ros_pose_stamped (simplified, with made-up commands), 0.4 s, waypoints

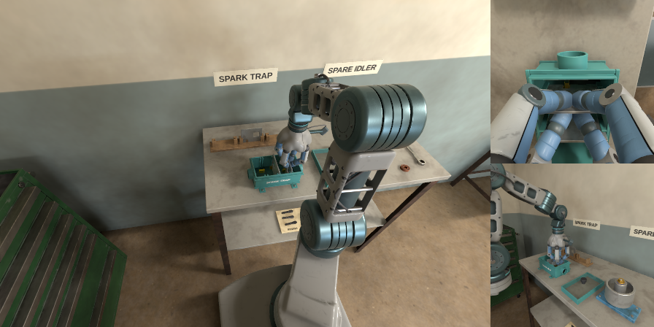R 499 -108 70, 0 2 -100, -68 74 2, 4, tips 0 -11 156, 11 0 156, 0 11 156, -12 0 156. Base. Camera 17 148 650, 65 -13 -75, -20 -98 0
pose: {position: {x: 0.4988, y: -0.1076, z: 0.0698}, orientation: {x: -0.363, y: 0.932, z: 0.010, w: 0.004}}
gripper: {position: 0.0037}
thumb: {thumb_x: 0.0000, thumb_y: -0.0112, thumb_z: 0.1562}
index: {index_x: 0.0114, index_y: 0.0000, index_z: 0.1560}
middle: {middle_x: 0.0000, middle_y: 0.0115, middle_z: 0.1565}
ring: {ring_x: -0.0116, ring_y: 0.0000, ring_z: 0.1563}
base: {forward: 0.0000, left: 0.0000, turn_left: 0.000}

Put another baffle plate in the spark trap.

pose: {position: {x: 0.4988, y: -0.1077, z: 0.0745}, orientation: {x: -0.363, y: 0.932, z: 0.010, w: 0.004}}
gripper: {position: 0.0204}
thumb: {thumb_x: 0.0000, thumb_y: -0.0219, thumb_z: 0.1570}
index: {index_x: 0.0221, index_y: 0.0000, index_z: 0.1568}
middle: {middle_x: 0.0000, middle_y: 0.0224, middle_z: 0.1575}
ring: {ring_x: -0.0229, ring_y: 0.0000, ring_z: 0.1570}
base: {forward: -0.0001, left: 0.0000, turn_left: 0.000}
